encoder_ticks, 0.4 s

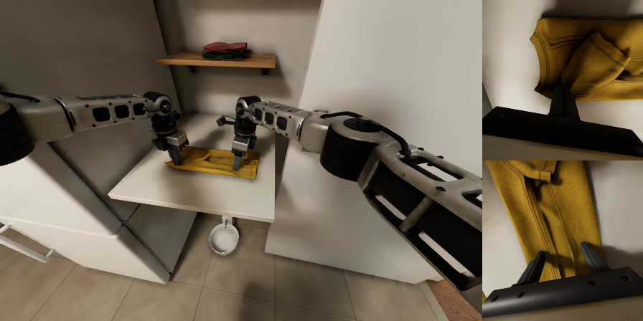R joints 85 -6 -94 34 -83 77 -42, 583 27 878, 3 17 -99, 99 -16 0, 69. L joints 95 34 -109 65 -80 77 10, 563 249 888, 1 0 -100, -33 -94 0, 3. Torso joints 383. Base. Camera 124 3 1266, 76 2 -65, 3 -100 0
3019,1984,982,2430,1099,2925,1566,69,3131,2432,813,2791,1143,2929,2164,3,383,0,0,2048

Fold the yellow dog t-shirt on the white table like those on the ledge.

3017,1982,982,2426,1098,2924,1564,69,3128,2431,811,2789,1142,2930,2172,2,383,0,0,2048
